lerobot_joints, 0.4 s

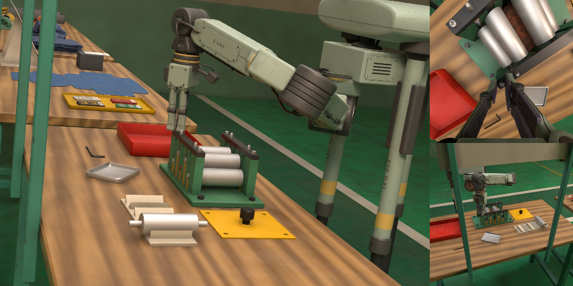R joints -54 102 68 116 69 104 154, 625 -43 130, 0 0 -100, 65 76 0, 15. Torso joints 619. Base. Camera 1219 1563 474, -39 -90 -22, -92 37 13
{"j1.pos": -53.7, "j2.pos": 102.1, "j3.pos": 67.7, "j4.pos": 115.7, "j5.pos": 69.1, "j6.pos": 104.1, "j7.pos": 153.8, "grip.pos": 12, "t1.pos": 619.0, "forward.pos": 0.0, "left.pos": 0.0, "turn_left.pos": 0.0}

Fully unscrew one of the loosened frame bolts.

{"j1.pos": -54.3, "j2.pos": 103.7, "j3.pos": 68.7, "j4.pos": 115.6, "j5.pos": 68.1, "j6.pos": 102.6, "j7.pos": 142.5, "grip.pos": 6, "t1.pos": 619.0, "forward.pos": -0.1, "left.pos": 0.0, "turn_left.pos": 0.0}
